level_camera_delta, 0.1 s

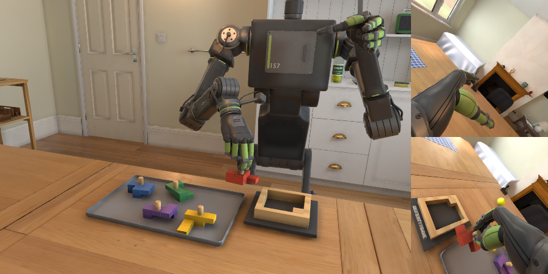R 104 335 812, 1 100 -5, 25 -6 -97, 8, tips 15 35 124, 23 56 125, 7 59 125, -10 42 57, -22 41 52. L 301 -12 743, -86 18 -49, -49 2 87, 96, tips 15 12 123, 21 -106 124, 4 -106 125, -13 -107 122, -28 -104 102. Camera 1226, 1 30 95, 100 -2 0

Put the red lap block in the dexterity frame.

R544495475500492500492t500508498i500497499m500495498r500501499l501500500 L501500500500500500500
